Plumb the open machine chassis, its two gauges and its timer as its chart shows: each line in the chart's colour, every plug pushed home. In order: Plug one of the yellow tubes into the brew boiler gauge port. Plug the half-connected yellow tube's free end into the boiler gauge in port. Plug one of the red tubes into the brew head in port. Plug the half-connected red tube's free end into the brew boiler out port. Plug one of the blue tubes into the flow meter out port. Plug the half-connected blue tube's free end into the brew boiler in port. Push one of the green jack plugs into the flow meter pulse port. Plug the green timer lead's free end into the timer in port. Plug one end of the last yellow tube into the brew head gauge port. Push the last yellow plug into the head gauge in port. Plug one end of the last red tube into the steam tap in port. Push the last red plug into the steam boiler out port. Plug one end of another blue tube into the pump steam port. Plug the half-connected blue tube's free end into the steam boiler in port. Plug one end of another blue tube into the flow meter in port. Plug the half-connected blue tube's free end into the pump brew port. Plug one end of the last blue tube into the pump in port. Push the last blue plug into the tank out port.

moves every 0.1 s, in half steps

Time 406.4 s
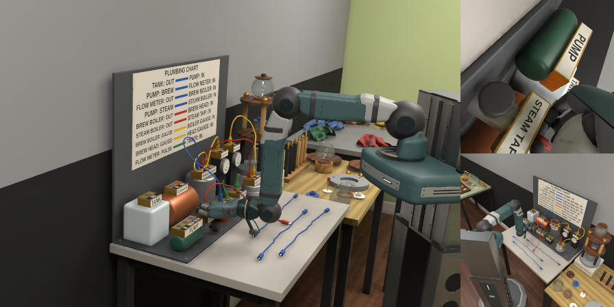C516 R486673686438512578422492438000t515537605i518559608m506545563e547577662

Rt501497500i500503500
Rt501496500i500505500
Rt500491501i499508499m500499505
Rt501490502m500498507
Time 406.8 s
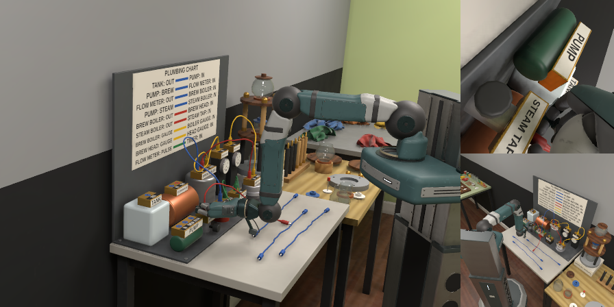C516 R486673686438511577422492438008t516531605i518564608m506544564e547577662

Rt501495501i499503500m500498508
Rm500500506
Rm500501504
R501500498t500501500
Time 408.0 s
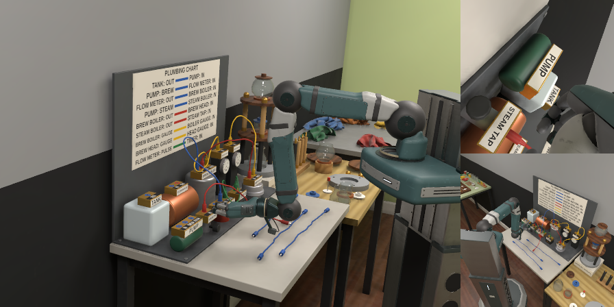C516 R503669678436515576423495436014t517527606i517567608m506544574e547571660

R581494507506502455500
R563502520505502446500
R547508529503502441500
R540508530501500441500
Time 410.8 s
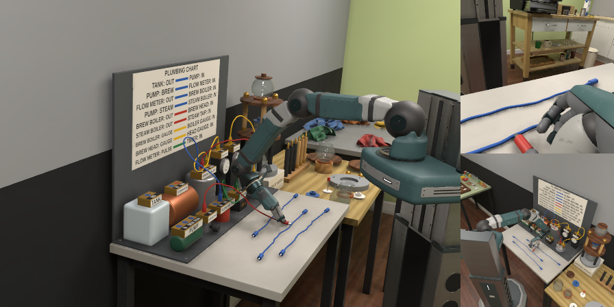C516 R556691710555582515525500403014t517527606i517567608m506544574e563583693

hold
R500500500
R502500501
R512502502500502500500
R519506505500504500500
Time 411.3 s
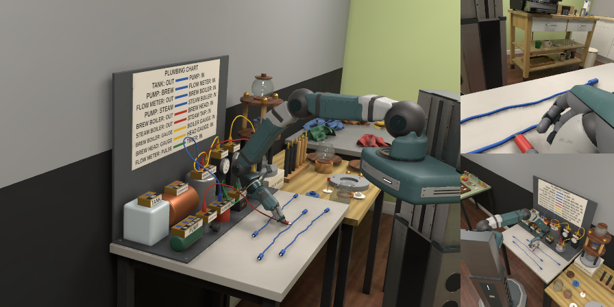C516 R557692710556582514525500403014t517527606i517567608m506544574e563583694

R519514505500504500500
R513520505500504500500
R507522505
R503520510500502500500
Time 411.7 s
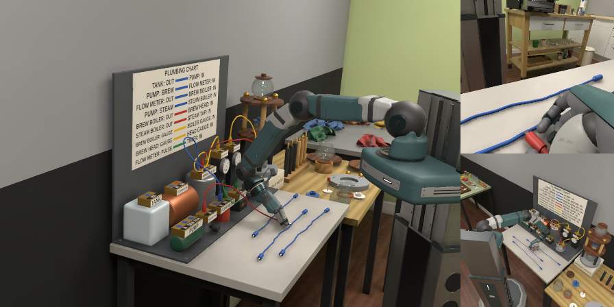C516 R560695711556582513522500402014t517527606i517567608m506544574e565585696

R499510519500504500500
R500504528500506500500
R501500530502506501500
R501500530500506500500
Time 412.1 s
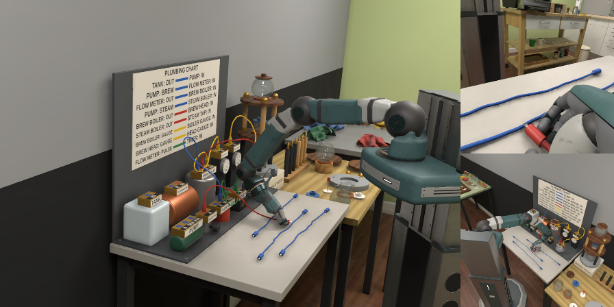C516 R561697716556582510518500402014t517527606i517567608m506544574e567590698

R501500526500506500500
R500500522
R498500512
R499500504
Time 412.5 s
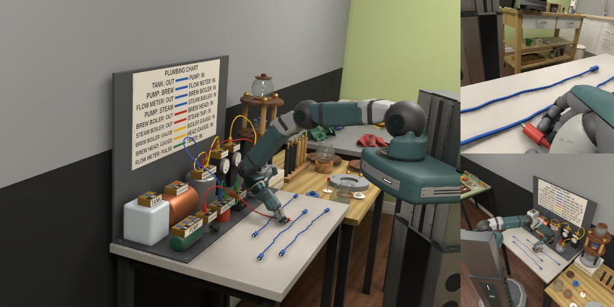C516 R561697720556582509515500401014t517527606i517567608m506544574e569593700

hold
hold
hold
R503502497500502500500t501505500i501495500
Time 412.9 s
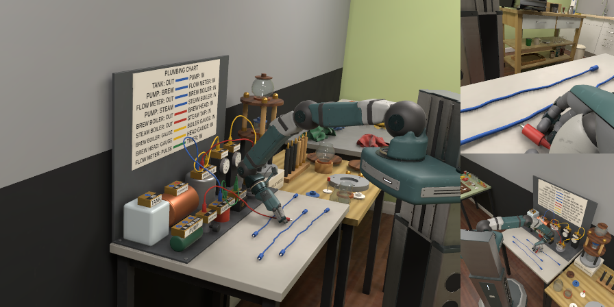C516 R561697720556582509516500401014t517527606i517567608m506544574e569593700

R508504497
Ri501495500
Ri500495500
R500502500501498503500i500495500
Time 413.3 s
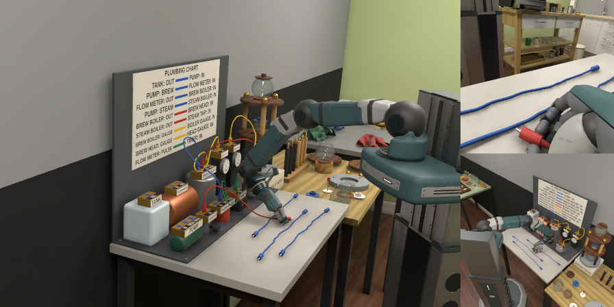C516 R562697720557582508515500401006t518532606i518561608m507544574e569592700

R499502502500496506500t499502500i500495500
R500502504497492514500t500503500i501495500
R501502509495488518500t500500499i500499500
R498502510497486520500t500502499i501497499m500500498
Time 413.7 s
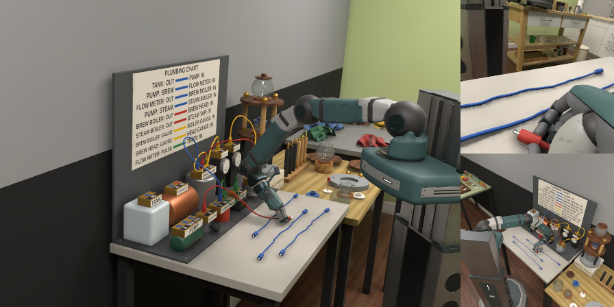C516 R561697721549586510520500402003t518533606i519558608m507544574e569588701

R498502510497484520500t500504498i501495497m500500497
R499500508495486518500m500500497
R500500506495488513500m500500497
R499500504496492509500t500503499i500496499m500500497
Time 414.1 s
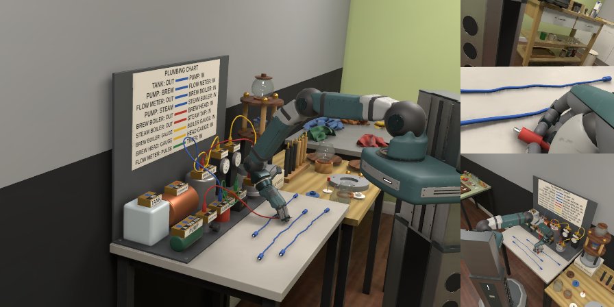C516 R561697722537592511530500405002t518534606i519558607m507544571e570583702

R499500504500494506500t500501500i500498500m500500497
Rm500500497
hold
Rt500502499i501496498
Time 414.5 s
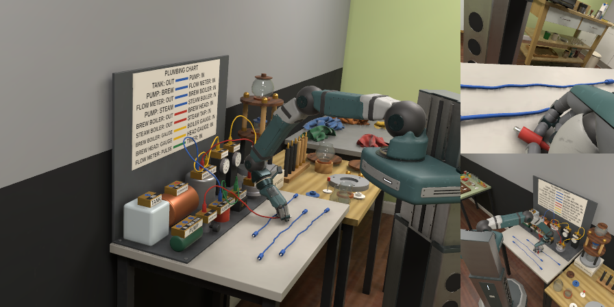C516 R560697723534593512532501405003t518534606i518558608m507544567e570581702

R500502500500500500500
Ri501497499m500500499
Rt500501500i500499500m500500499
R500500500t500499500i499501500m500500501
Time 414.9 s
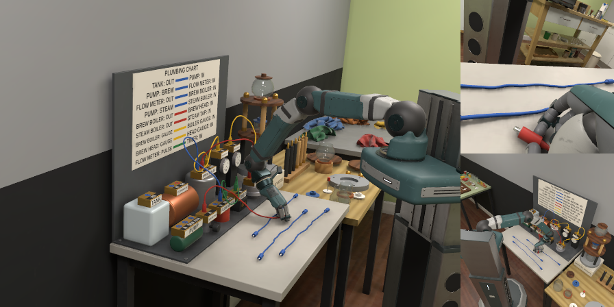C516 R560697723534593512532501405003t518533606i519558608m507544566e570581702

Rt500497500i499503500m500500501
hold
hold
R502500501t500501500
